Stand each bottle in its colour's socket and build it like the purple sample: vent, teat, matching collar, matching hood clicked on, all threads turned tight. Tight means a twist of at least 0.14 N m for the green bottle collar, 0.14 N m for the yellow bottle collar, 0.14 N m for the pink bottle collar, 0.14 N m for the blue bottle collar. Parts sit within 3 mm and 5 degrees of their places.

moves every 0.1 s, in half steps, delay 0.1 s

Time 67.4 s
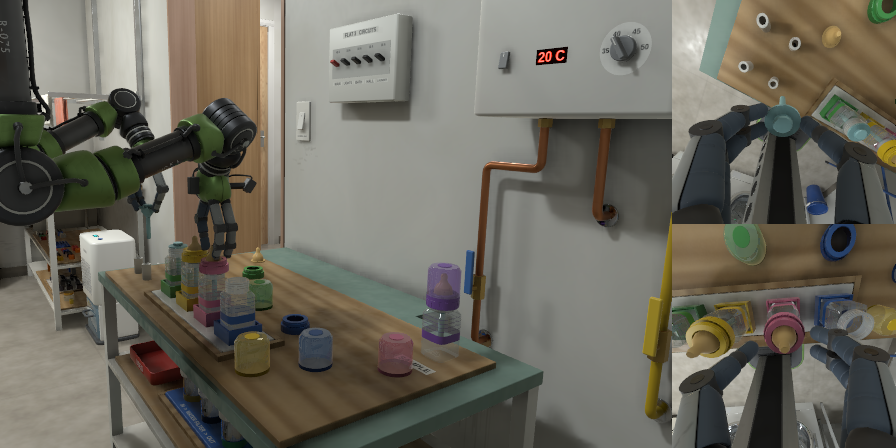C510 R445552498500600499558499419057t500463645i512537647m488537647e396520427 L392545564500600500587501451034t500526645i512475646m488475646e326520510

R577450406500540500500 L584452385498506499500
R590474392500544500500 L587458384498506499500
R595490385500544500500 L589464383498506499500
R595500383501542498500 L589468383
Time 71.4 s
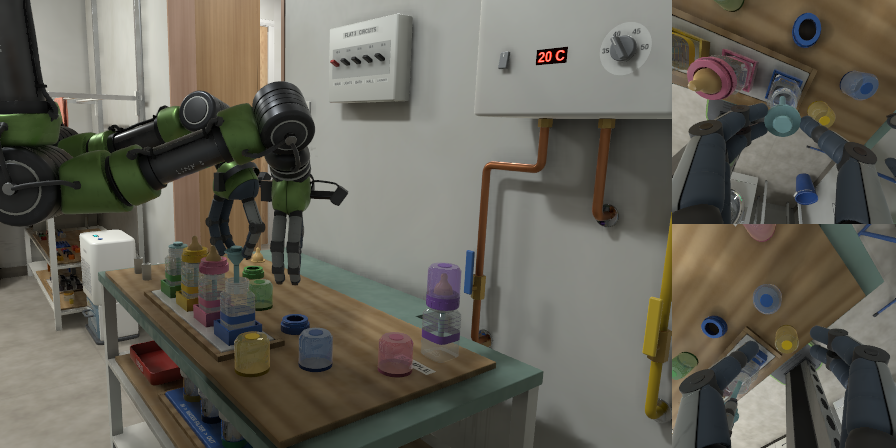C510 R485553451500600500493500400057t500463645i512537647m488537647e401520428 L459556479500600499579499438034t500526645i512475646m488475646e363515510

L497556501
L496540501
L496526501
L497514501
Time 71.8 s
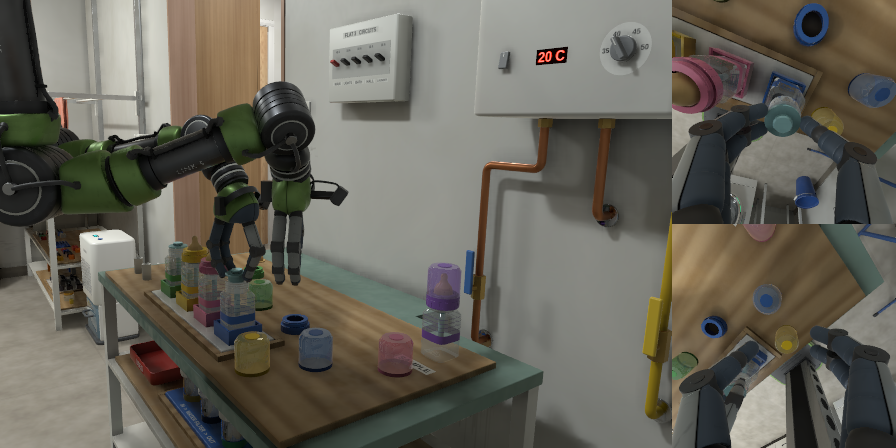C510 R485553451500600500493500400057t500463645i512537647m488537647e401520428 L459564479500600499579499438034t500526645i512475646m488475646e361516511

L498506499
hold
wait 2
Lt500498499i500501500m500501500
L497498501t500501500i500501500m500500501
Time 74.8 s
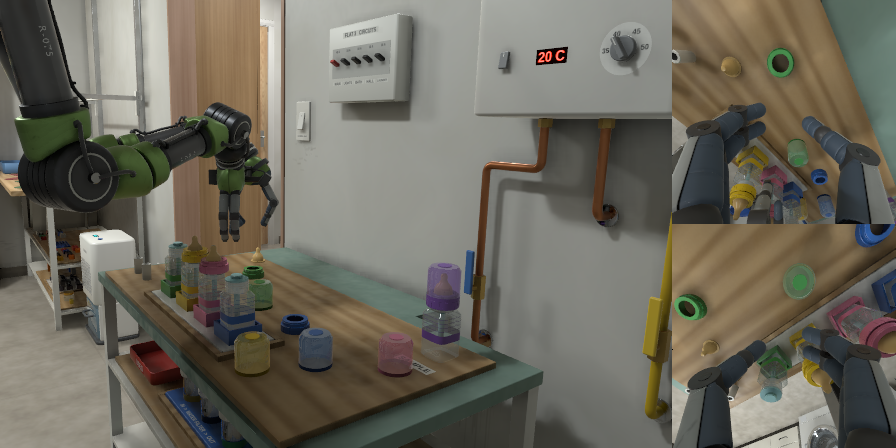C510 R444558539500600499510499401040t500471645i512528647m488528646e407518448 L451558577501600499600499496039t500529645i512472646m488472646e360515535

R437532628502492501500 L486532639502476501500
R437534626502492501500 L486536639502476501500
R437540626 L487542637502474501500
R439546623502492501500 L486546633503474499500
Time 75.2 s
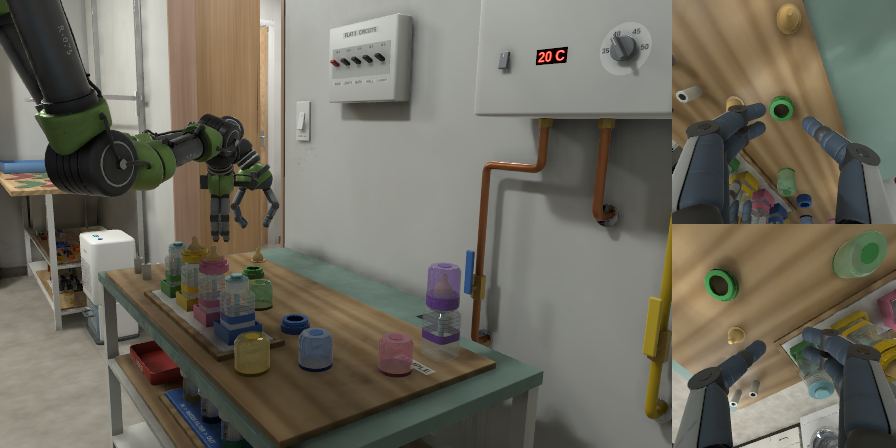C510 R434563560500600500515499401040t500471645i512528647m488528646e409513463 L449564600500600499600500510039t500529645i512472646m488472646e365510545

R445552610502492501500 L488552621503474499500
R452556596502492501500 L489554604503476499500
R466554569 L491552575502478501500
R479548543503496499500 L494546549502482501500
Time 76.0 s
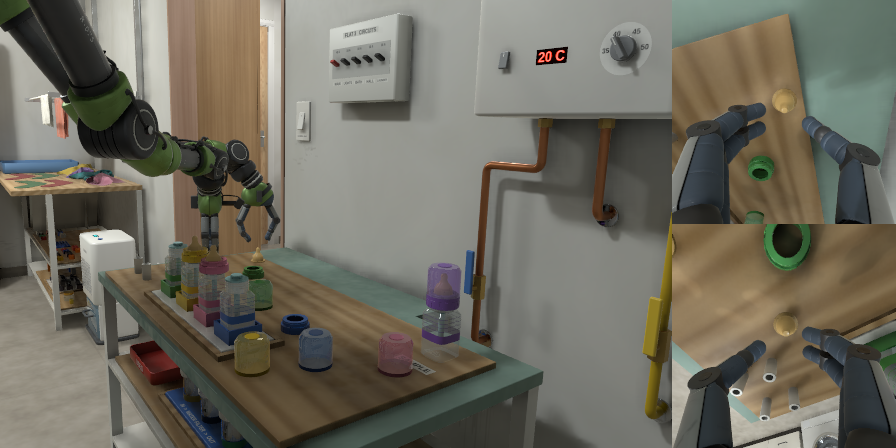C510 R423578582501600500520500402040t500471645i512528647m488528646e409502482 L446578624500600500595500530039t500529645i512472646m488472646e371502558

L499500497
hold
hold
hold
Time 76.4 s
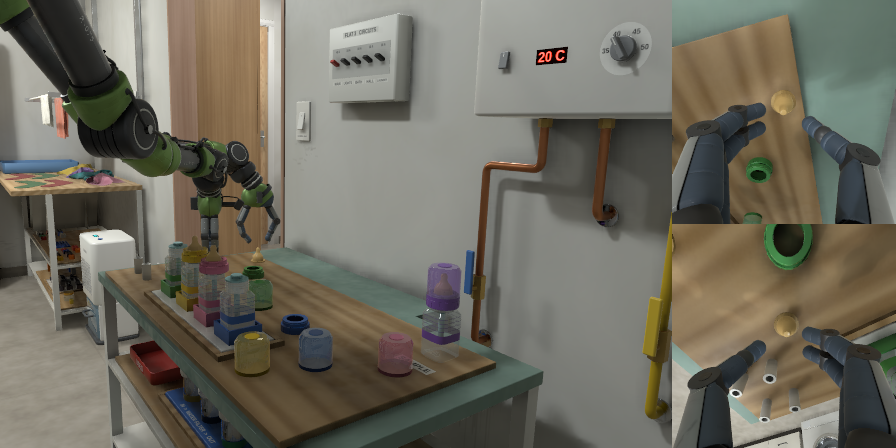C510 R423578582501600500520500402040t500471645i512528647m488528646e409502482 L446578624501600500595499530039t500529645i512472646m488472646e371502558

hold
hold
R502498494 L500496494
hold
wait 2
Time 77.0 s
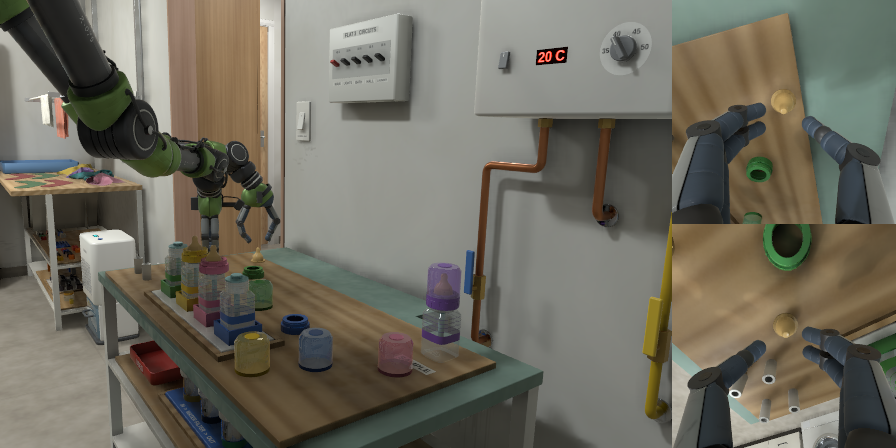C510 R423578582501600500520500402040t500471645i512528647m488528646e409503482 L446578624501600500595499530039t500529645i512472646m488472646e371503557

hold
R499524496 L501526496
R500550494499498502500 L501552496501500503500
R500566494 L501566496
R502562494 L499562496
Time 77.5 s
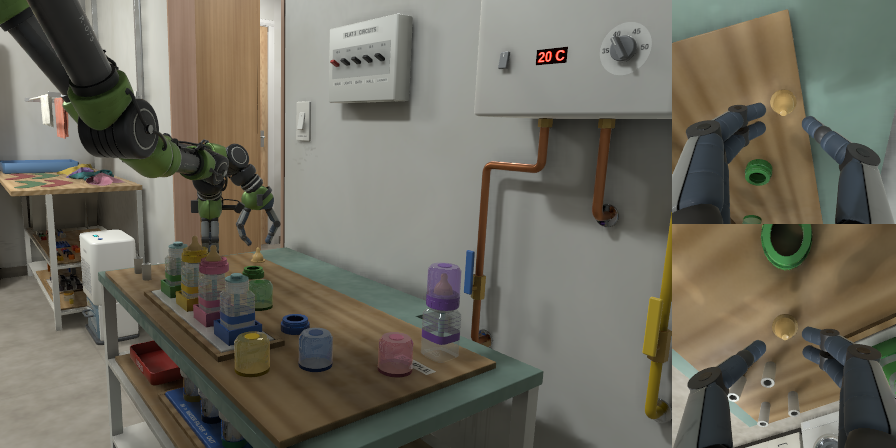C510 R423583582500600500521500402040t500471645i512528647m488528646e409501484 L447583624500600500595500530039t500529645i512472646m488472646e373500559

R501546496 L499544496
R502530494t500504500i500496500m500496500 L498530495t500496500i500503500m500504500
R499516496i500495500 L499514496i500504500m500505500
R499508496t500504500m500496500 L497508497t500496500i500504500
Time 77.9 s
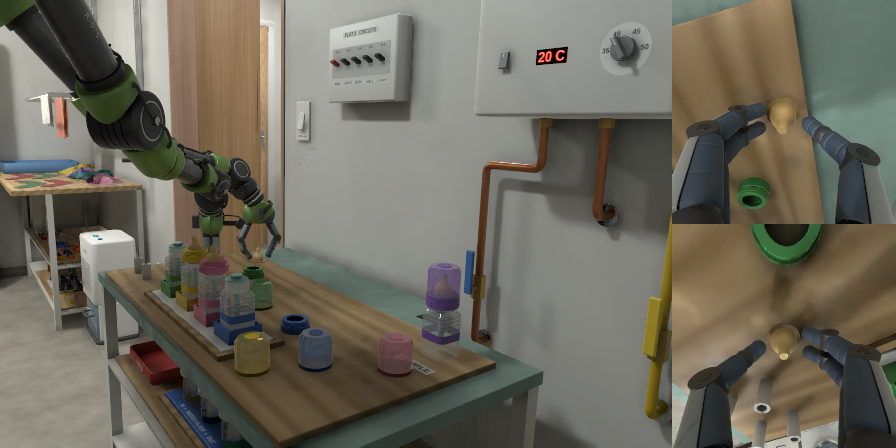C510 R424590582500600500521500402037t500473645i512526647m488527646e410498487 L447591624499600500595501530036t500527645i512473646m488474646e376497562

Rt500504500i500495500m500496500 L499500497t500496500i500504500m500505500
Rt500504500i500495500m500496500 Lt500496500i500504500m500505500
Rt500504500i500495500m500496500 Lt500496500i500504500
Rt500504500i500495500m500496500 Lt500496500i500504500m500505500
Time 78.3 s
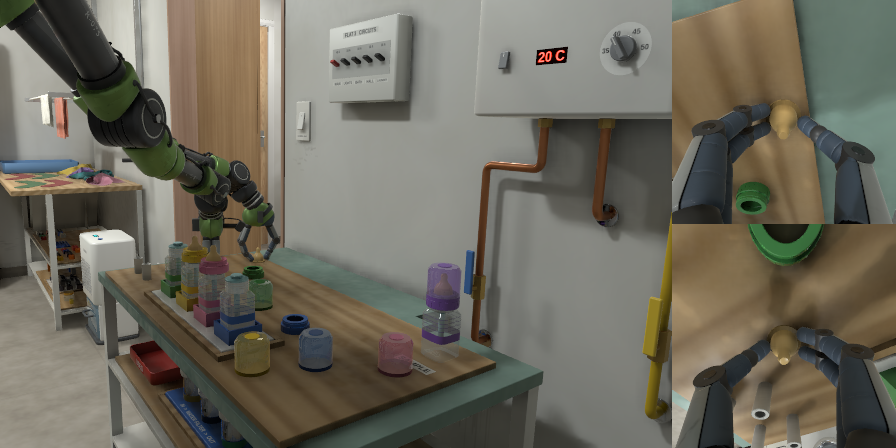C510 R424591581500600500521500402027t500478645i512521647m488522646e410498488 L447592624499600500595500530027t500522645i512478646m488480646e376497562

Rt500504500i500495500m500496500 Lt500501500i500504500m500502500
Rt500499500i500501500m500496500 Lt500498499i500501500
R499484497t500502499i500498499m500499500 L499482496t500494498i500503499m500504498
R499456496t500506498i500495498m500497499 L499456496500502500500t500491497i500503498m500505498
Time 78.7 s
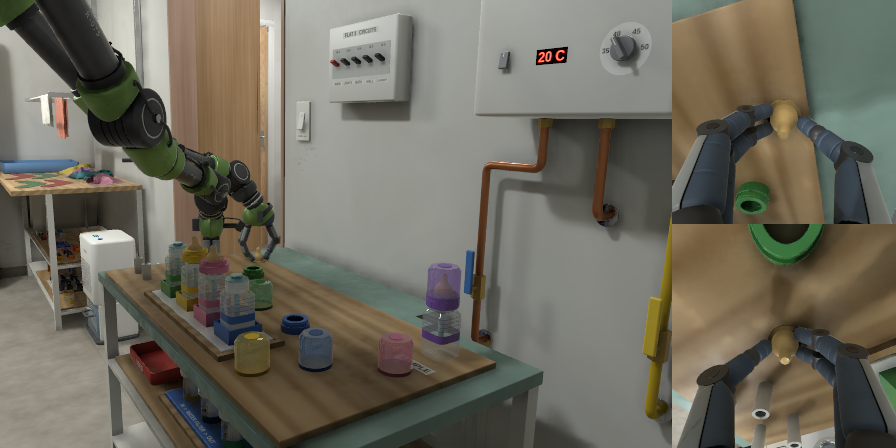C510 R424591581500600500521500402024t500478646i512519647m488519647e410498488 L447591624499600500595500530024t500522645i512479647m488481647e376497562

R504426482t500508497i500494498 L495424484500506500500i500504498
R512400458t500505499i500496499 L485398459500512500500t500493498i500506498
R522390429t500505499i500495499m500496499 L473388431500516500500m500505499
R530394407t500505499 L463392405500520500500
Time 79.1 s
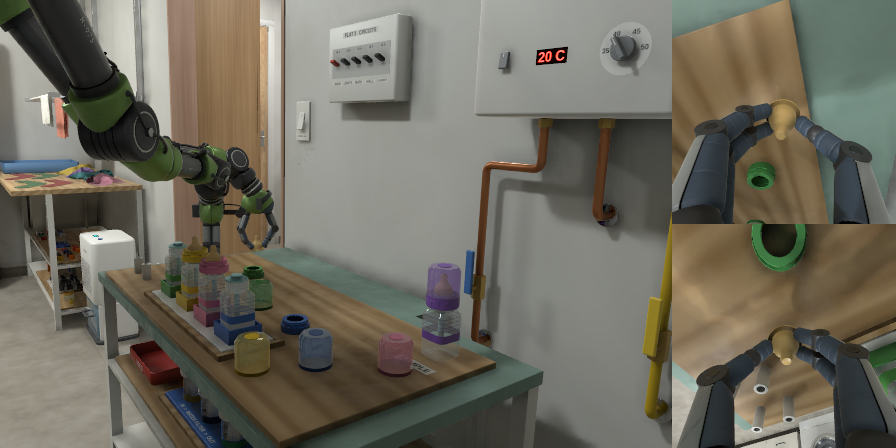C510 R425578577500600500521500402023t500480645i512519647m488520647e409506477 L445578619500600500597500525023t500520645i512479646m488482646e368506554

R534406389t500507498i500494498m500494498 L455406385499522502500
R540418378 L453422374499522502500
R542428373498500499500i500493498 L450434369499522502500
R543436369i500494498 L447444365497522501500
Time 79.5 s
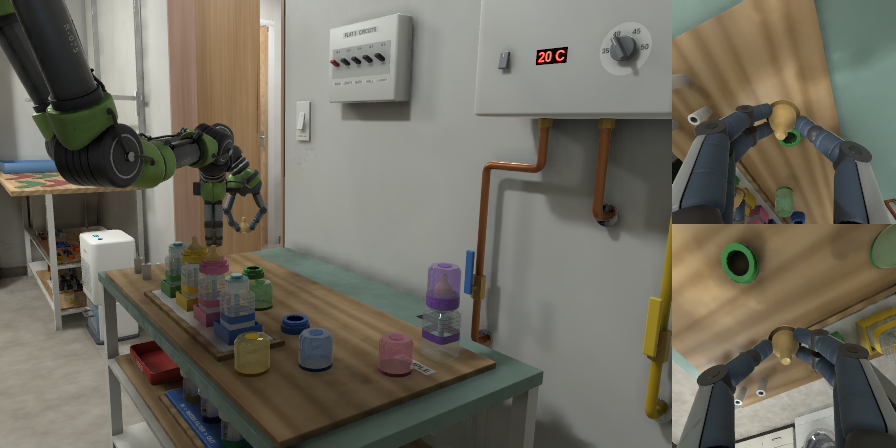C510 R431564559500600501521501402022t500480645i512518646m488519646e408514460 L438564601500600501599500514022t500520645i512479646m488482647e357514540

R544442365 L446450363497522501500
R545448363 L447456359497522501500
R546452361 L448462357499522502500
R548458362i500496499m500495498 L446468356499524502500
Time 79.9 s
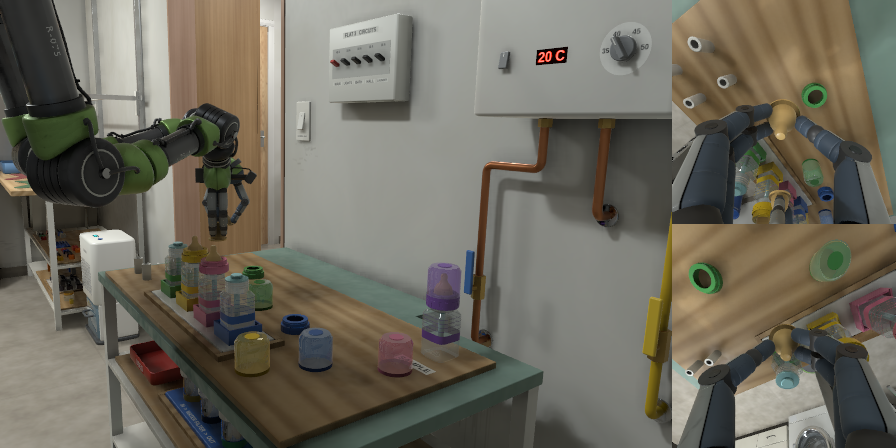C510 R439555538500600501521501402013t500485644i512514645m488516645e405519445 L430557579500600501600500502022t500520645i512479646m488482647e345519527

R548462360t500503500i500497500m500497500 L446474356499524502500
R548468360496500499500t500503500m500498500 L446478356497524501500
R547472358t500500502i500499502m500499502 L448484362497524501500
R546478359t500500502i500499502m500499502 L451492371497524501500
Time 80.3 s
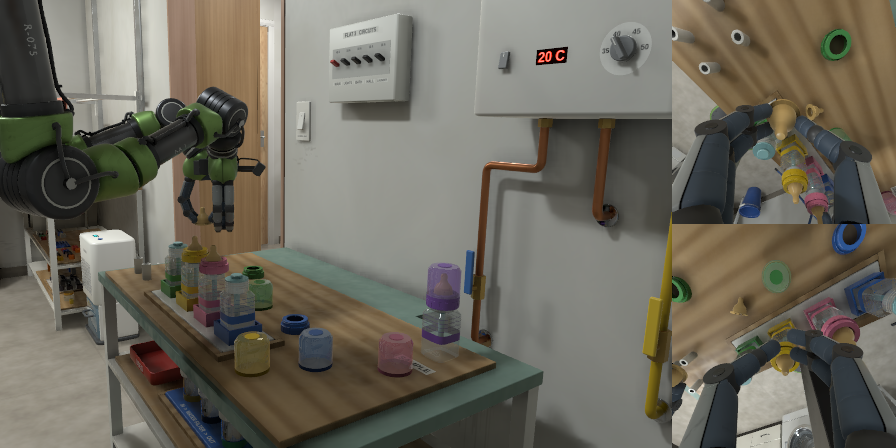C510 R446549516500600500520500402007t500488644i512511645m488513645e401520433 L422553556499600501599501489022t500520645i512479646m488482647e332520517

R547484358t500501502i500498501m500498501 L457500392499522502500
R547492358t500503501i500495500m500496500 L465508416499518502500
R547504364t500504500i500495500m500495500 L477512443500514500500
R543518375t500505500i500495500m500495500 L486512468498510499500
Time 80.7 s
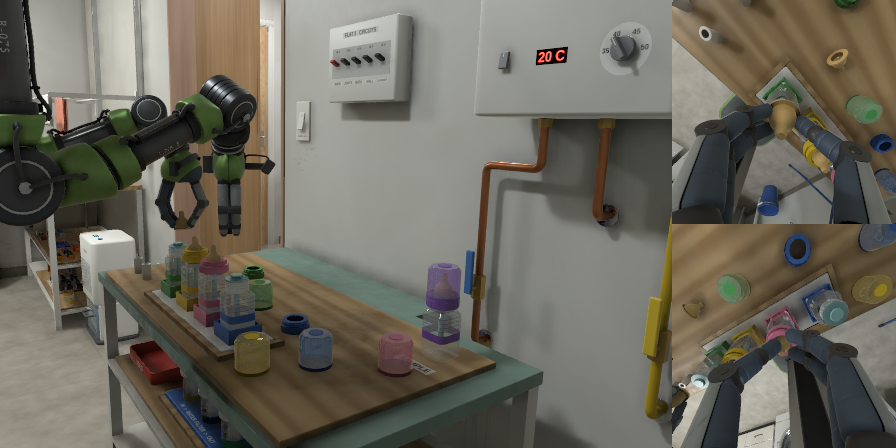C510 R454547493500600500520500402003t500490646i512508647m488510646e394520425 L416553541498600501598502478022t500520645i512479646m488482647e323520513

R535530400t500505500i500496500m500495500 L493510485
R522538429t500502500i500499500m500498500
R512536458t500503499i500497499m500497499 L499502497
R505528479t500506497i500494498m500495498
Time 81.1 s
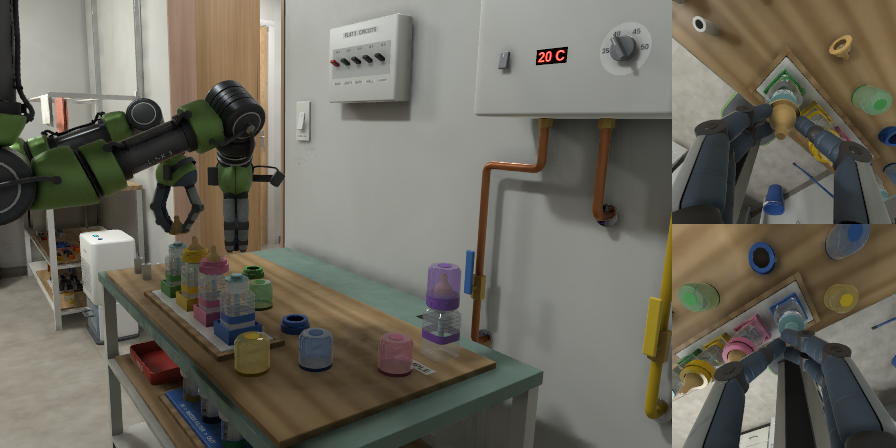C510 R459552480500600499521499402000t500494645i512505647m488506646e389520424 L415555539499600500597501476022t500520645i512479646m488482647e321520513

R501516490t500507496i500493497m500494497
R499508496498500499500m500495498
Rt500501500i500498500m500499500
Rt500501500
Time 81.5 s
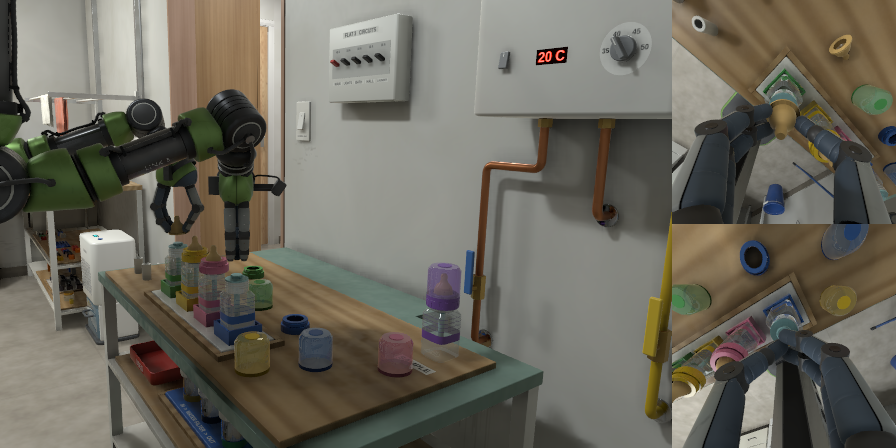C510 R459555479500600499521499402000t500496644i512503646m488504646e389520423 L416555539499600500597501476022t500520645i512479646m488482647e321520513

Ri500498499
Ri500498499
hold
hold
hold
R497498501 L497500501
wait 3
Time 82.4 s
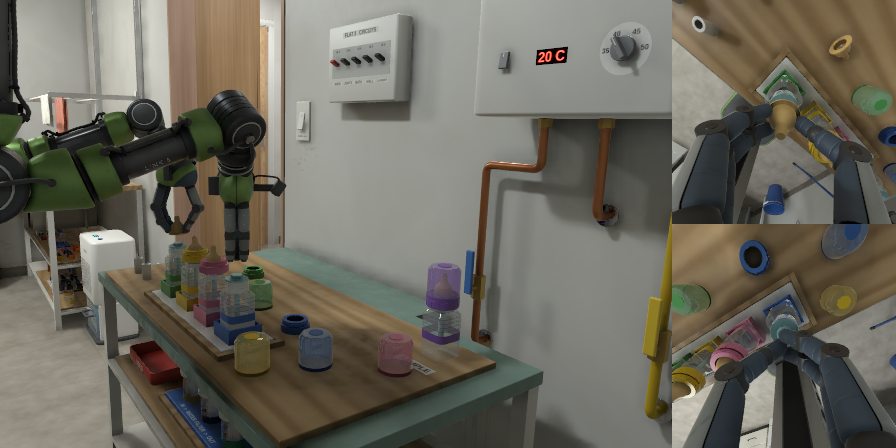C510 R459555479500600498521498402000t500495645i512503646m488505646e389520423 L415555540499600500597501476022t500520645i512479646m488482647e321520513

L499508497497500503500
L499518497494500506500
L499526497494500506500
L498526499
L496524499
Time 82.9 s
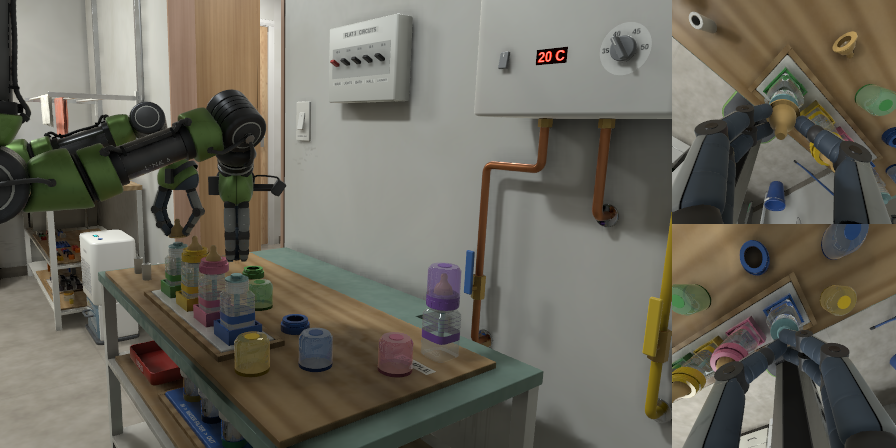C510 R459555479500600498521498402000t500495645i512503646m488505646e389520423 L416558540496600498597503475022t500520645i512479646m488482647e323520513

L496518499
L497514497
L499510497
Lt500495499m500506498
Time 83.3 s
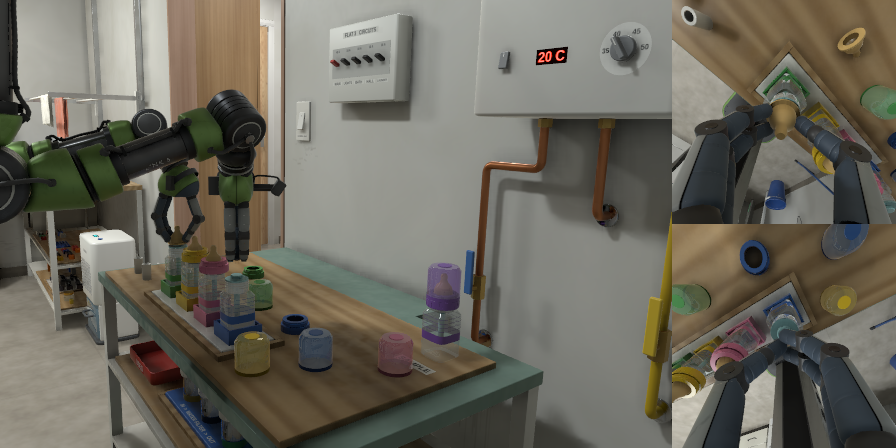C510 R459555479500600498521498402000t500495645i512503646m488505646e389520423 L415561539496600497597504475022t500520645i512479646m488482647e322520513

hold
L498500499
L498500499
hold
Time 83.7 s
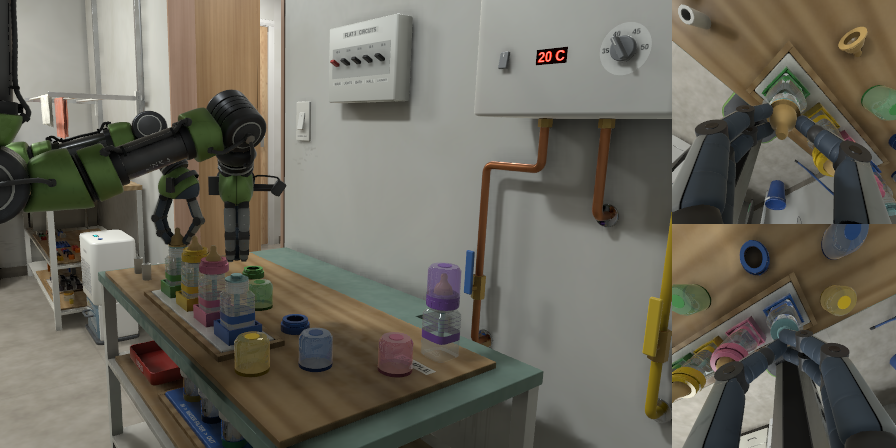C510 R459555479500600498521498402000t500495645i512503646m488505646e389520423 L415562539496600497597504475023t500521645i512480646m488482646e322520513

hold
R495480515501476490500t500499500i500501500m500502500 Lt500497499i500503499m500502499
R491462537503450480500t500488501i500512501m500512501 L498498499t500499500i500500501m500500501
R485454575505418468500t500476501i500523501m500523501 L498496499t500502500i500498500m500498500
R480460607509398461500t500474500i500527500m500525500 L498490499t500503500i500497500m500497500
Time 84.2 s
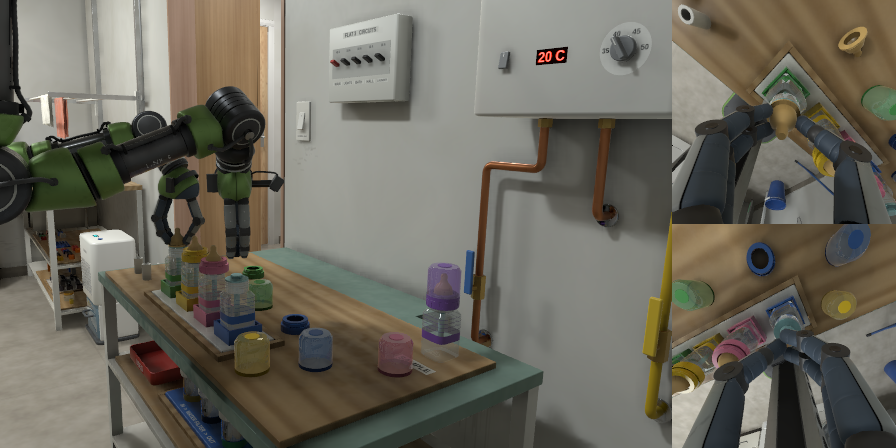C510 R459551482507600500535497406003t500489645i512508647m488510646e391520424 L415561539496600497597504475024t500521645i512479647m488481647e322520513

R476476629516386459500m500519500 L498468499t500504500i500496500m500496500
R475492640524384460500 L497442501t500499500i500500499m500499500
R474510641531386466500 L487416514t500508500i500492500m500491500
R475524640535386472500t500499500 L472406531501498498500t500513500i500488500m500486500
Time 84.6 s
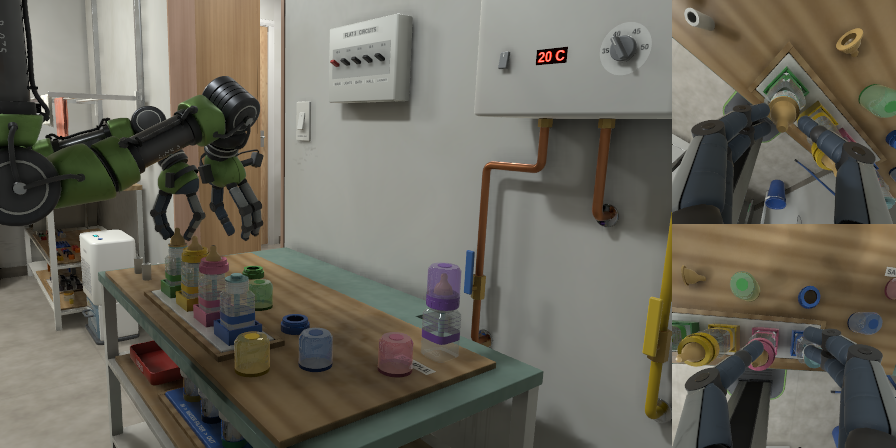C510 R456548503524595518582490443047t500467645i512531647m488532647e397520428 L415556540496600497597503475029t500524645i512476646m488478647e323520514

R480540639538388477500 L448420558
R482554633540390482500 L428446581503496499500
R484570626540394488500 L413472599503496499500
R486584614541398493500 L407488605503496499500
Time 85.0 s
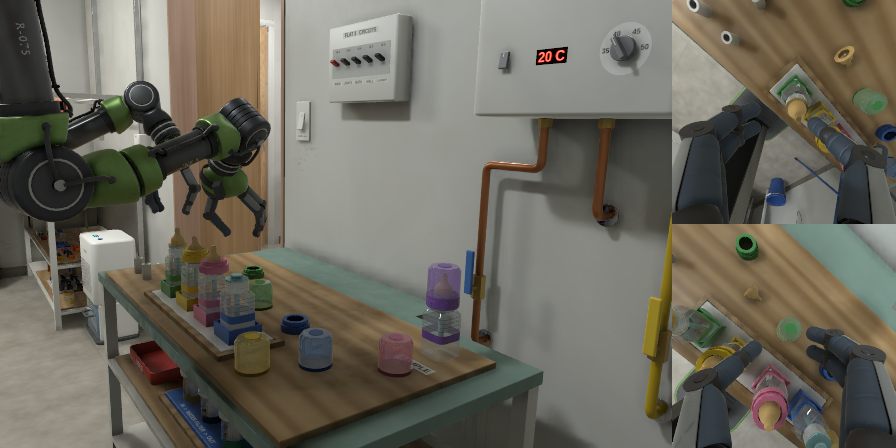C510 R453555526514586550599484499049t500467645i512532647m488532647e406519437 L407544549497600498597502477054t500536645i512465646m488465647e324520511

R490594592537410498500 L404500607503496499500m500499500
R492598567531424502500 L404506607503496499500
R495588540522444503500 L406514607503496499500
R495570520514460503500 L407520605503496499500
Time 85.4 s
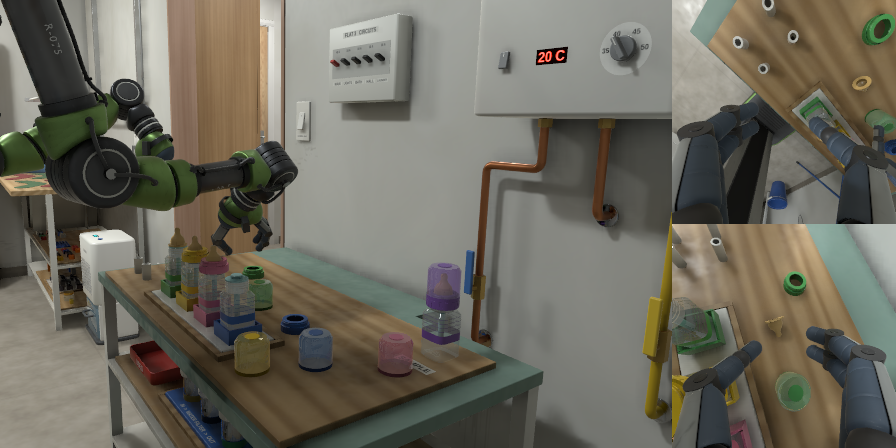C510 R451570541486574566588479542049t500467645i512532647m488532647e417516450 L392544567499600498598501479055t500537645i512464646m488464647e326520508

R497546508508476501500 L413528599503496499500
R497526501 L421534587
R498512499 L439536568504498499500
L457536544
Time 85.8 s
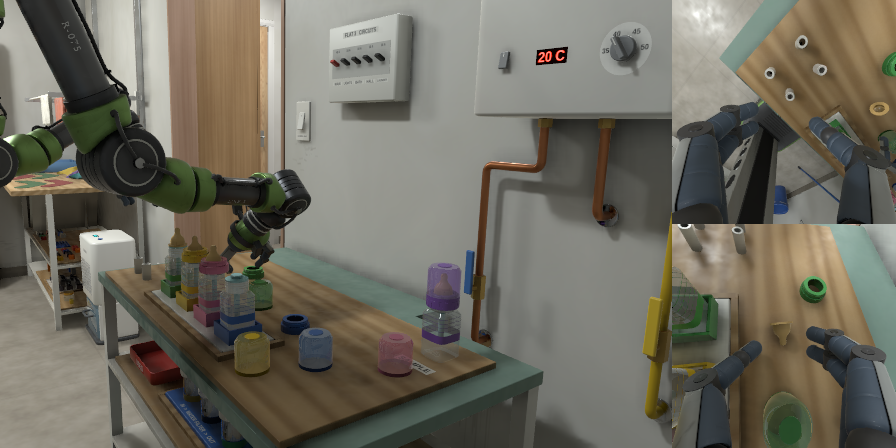C510 R450577543476571567582478553049t500467645i512532647m488532647e421514454 L379548582500600499598500481055t500537645i512464646m488464647e330520511

L476528526502498501500
L490518511
hold
L498504499
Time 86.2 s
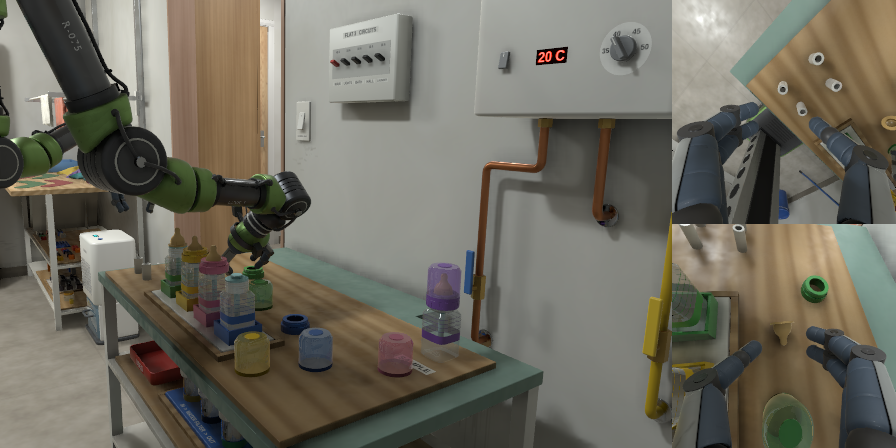C510 R450578543476571567582478553049t500467645i512532647m488532647e421514454 L375553587500600500598500482055t500537645i512464646m488464647e331520511

hold
hold
hold
R493516514
